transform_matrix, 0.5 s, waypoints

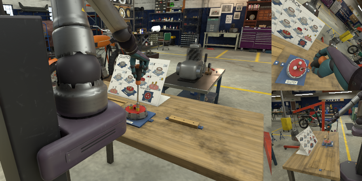R 496 145 239, -1 1 -100, 99 -12 -1, 22, tips 15 28 124, 24 66 125, 6 65 125, -10 42 56, -22 42 51. Base. Camera -222 -419 489, 73 59 -34, 63 -78 0
matrix: 0.120 0.993 -0.009 0.496 0.993 -0.120 0.010 0.145 0.009 -0.010 -1.000 0.239; gripper: 0.022; thumb: 0.015 0.028 0.124; index: 0.024 0.066 0.125; middle: 0.006 0.065 0.125; ring: -0.010 0.042 0.056; little: -0.022 0.042 0.051
base: 0.000 0.000 0.000

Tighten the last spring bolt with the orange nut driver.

matrix: 0.915 0.402 -0.005 0.495 0.403 -0.915 0.007 0.145 -0.002 -0.008 -1.000 0.239; gripper: 0.007; thumb: 0.017 0.045 0.119; index: 0.023 0.057 0.123; middle: 0.006 0.057 0.122; ring: -0.010 0.042 0.057
